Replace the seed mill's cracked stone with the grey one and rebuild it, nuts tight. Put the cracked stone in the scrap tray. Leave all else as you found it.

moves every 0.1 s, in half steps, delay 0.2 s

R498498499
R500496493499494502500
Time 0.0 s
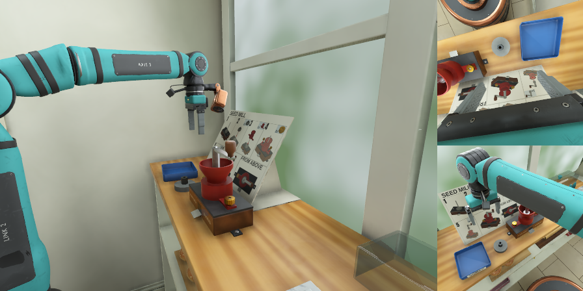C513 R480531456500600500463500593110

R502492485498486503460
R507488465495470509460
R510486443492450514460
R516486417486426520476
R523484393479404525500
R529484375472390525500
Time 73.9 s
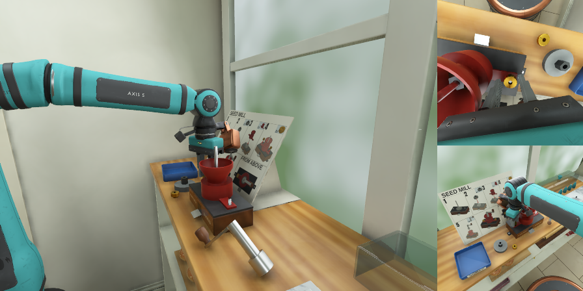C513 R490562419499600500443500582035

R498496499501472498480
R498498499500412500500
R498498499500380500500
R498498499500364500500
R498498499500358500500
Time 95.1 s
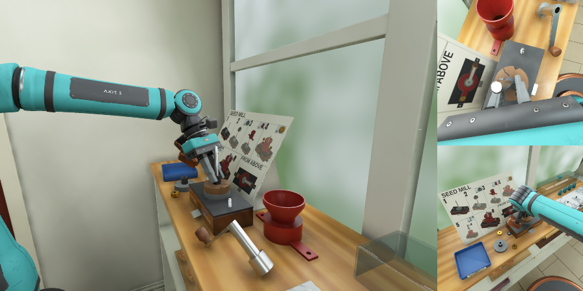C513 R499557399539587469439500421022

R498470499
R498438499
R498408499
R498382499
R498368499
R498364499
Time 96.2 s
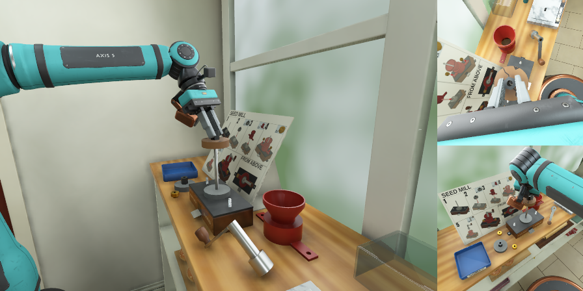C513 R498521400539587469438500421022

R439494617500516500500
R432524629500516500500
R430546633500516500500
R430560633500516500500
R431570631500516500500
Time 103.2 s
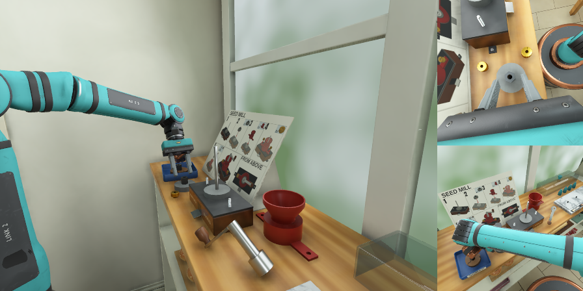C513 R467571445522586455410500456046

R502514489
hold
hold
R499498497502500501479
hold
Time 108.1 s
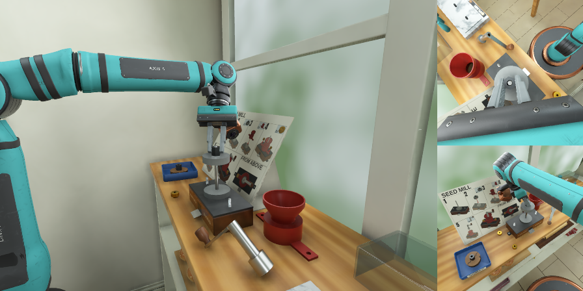C513 R498540398493586450401499513022

R498568499
R498550499
R497534501
R497516501
hold
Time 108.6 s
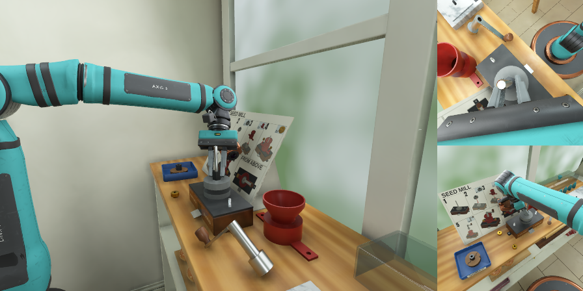C513 R498556398493586450401499513022

hold
hold
R498500499500500500524
hold
hold
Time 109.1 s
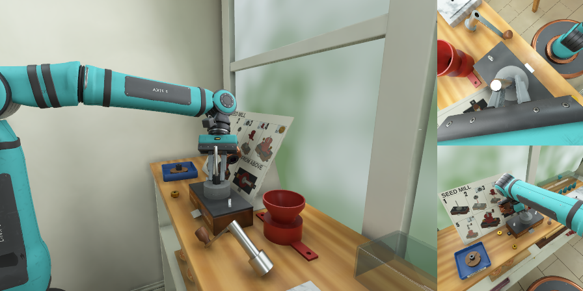C513 R498557399493586450401500513032

hold
R499492502
R499480509
R503464515
R503450518503504499500
R505444503507510500540
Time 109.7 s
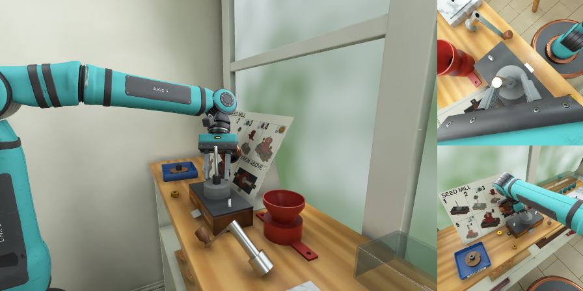C513 R498555400493586450401500513046

R507446476514520496540
R509458436522532494540
R513470401528544491530
R527482382533556487500
R548488378536568482500
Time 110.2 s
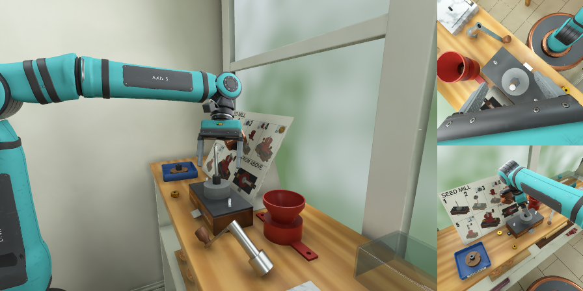C513 R500546393488592462404500529110

R578494393534576478500
R611498417530580476500
R631506442524580475500
R638514462519576476500
R622524476513564478500
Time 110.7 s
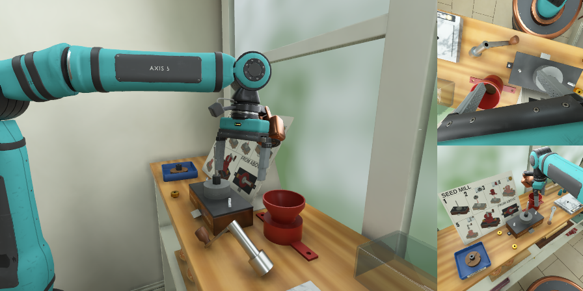C513 R517545373490599491432499573110

R599538486508550482500
R565544492505534487500
R536542498
R513530501
hold
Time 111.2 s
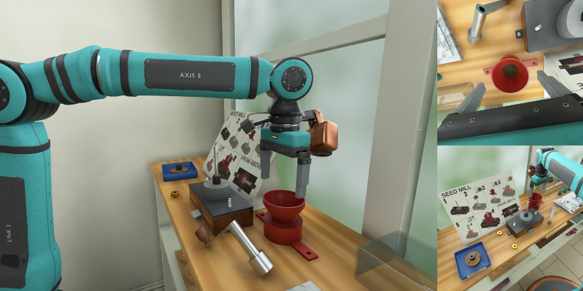C513 R536552369499600500461499592110

hold
hold
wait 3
R498498503
hold
hold
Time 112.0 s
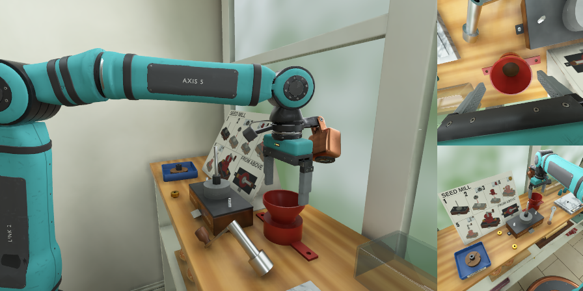C513 R537554370500600500462500592110

hold
R496504502
R496514502
R496524502
R496532502
R496528502
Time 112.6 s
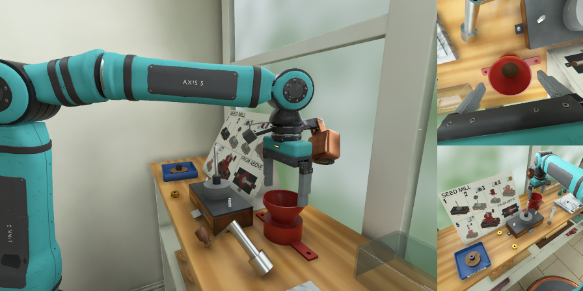C513 R537557370500600500462500592110

R497522501500500500495
hold
R497504501500500500475
hold
hold
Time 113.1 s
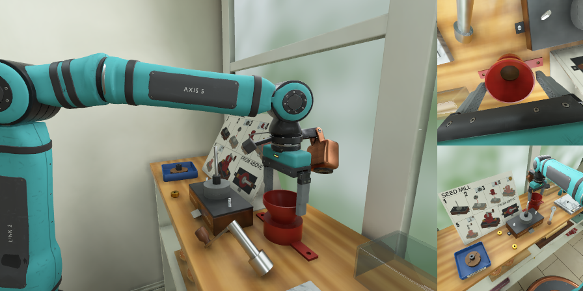C513 R537561370500600500462500592096

hold
R497496501
R497482501
R497462501
R496422502
R493384505
R487352511
R477336516
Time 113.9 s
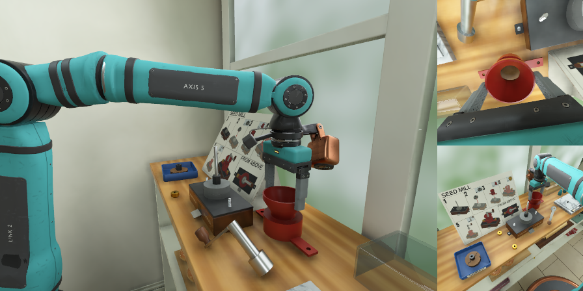C513 R537554370499600500462500592096

R463332527
R450338538
R430354552
R411372566
R390400582
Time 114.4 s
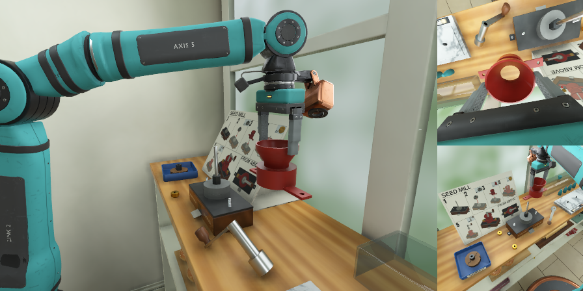C513 R531523375499600500462500592096

R378430591
R376462594
R383492589501502498500
R407532568
R435564548
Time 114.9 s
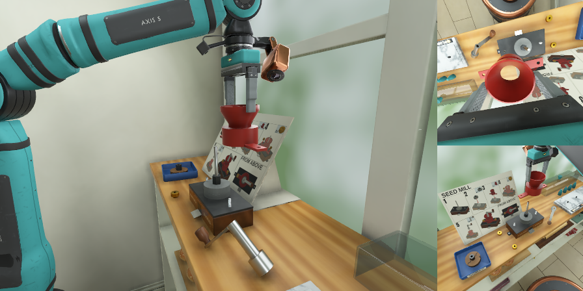C513 R508507392500600500462500592096

R464592526
R482606511
R491608504
R493600500
R496578500
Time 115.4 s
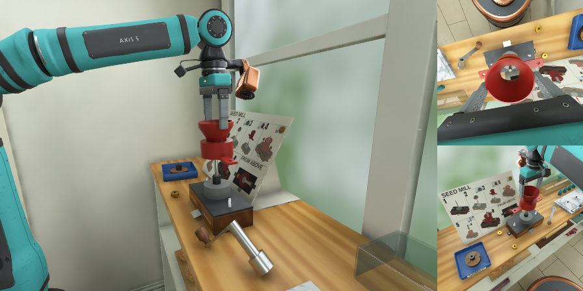C513 R498524400500600500463500593096

R498552499
R498526499
hold
hold
hold
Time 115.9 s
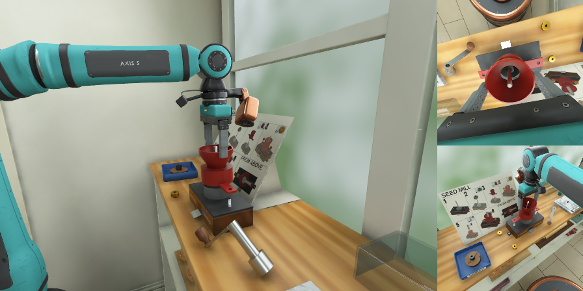C513 R498538400500600500463500593096

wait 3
R498496499
hold
hold
R498494499
hold
hold
R498494499499500502500
R497496498
R497500498501500503500
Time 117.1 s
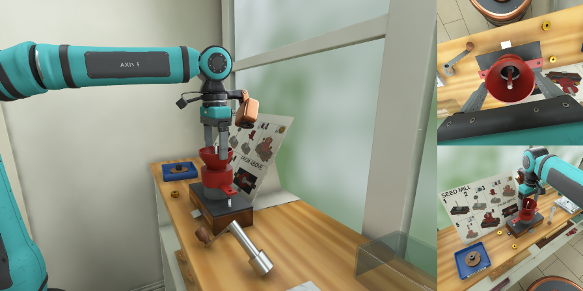C513 R498538400500600500463500593096

R497504498
R498506499
R498508499
R498508499
R498510499
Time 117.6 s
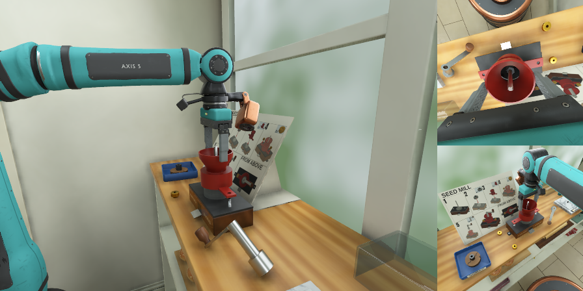C513 R498540399499600500463499593096

R498508499
R498508499
R498508499
R498510499
R497510501
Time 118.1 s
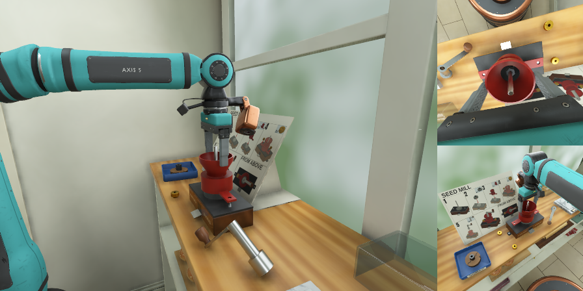C513 R498543399499600500463499593096

R497510501
R497508501
R498508499
R498508499
R498506499
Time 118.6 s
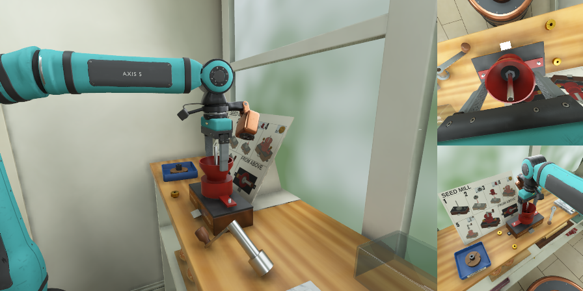C513 R498546400499600500463499593096

hold
hold
hold
R498500499500500500514
hold
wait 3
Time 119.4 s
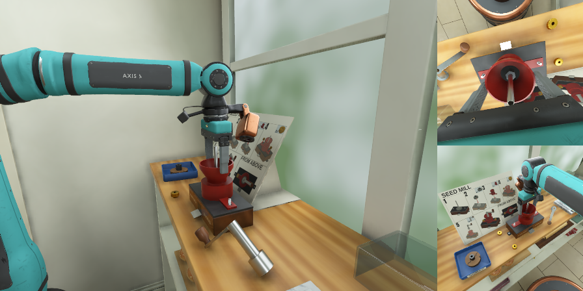C513 R498547399499600500463500593096

hold
R497492501
R497480501
R497458501500498500500
R498428503500496500500
